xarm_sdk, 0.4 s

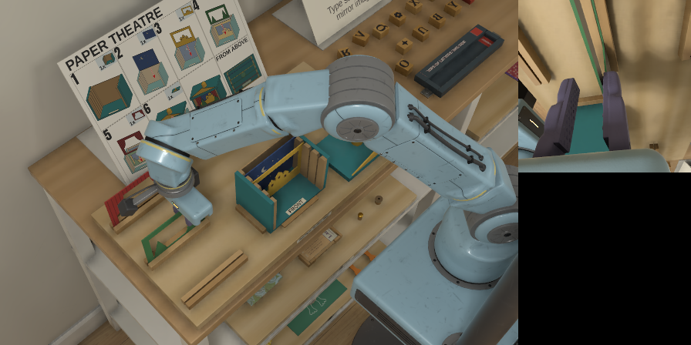R 468 391 123, 0 0 -100, 100 0 0, 24. Camera -93 724 1156, 41 -39 -82, -69 -72 0
arm.set_servo_cartesian([467.9, 391.0, 122.9, -179.9, 0.2, 90.0])
arm.set_gripper_position(278)

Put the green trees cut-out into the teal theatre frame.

arm.set_servo_cartesian([465.6, 391.1, 120.6, -179.8, 0.1, 90.1])
arm.set_gripper_position(0)
